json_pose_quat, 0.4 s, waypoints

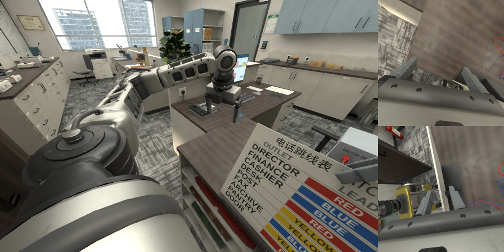R 435 16 276, -29 50 -81, 94 -1 -34, 40. L 456 364 245, 21 5 -98, 21 -98 0, 110. Base. Head 55 35. Camera 91 72 499, 47 67 -57, 82 -57 0
{"right": {"position": [0.435, 0.016, 0.276], "rotation": [0.299, -0.708, -0.637, -0.063], "gripper": 0.040}, "left": {"position": [0.456, 0.364, 0.245], "rotation": [0.012, -0.989, -0.104, -0.107], "gripper": 0.110}, "base": [0.000, 0.000, 0.000], "head": [0.961, 0.612]}

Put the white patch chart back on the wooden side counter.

{"right": {"position": [0.454, 0.016, 0.328]}}
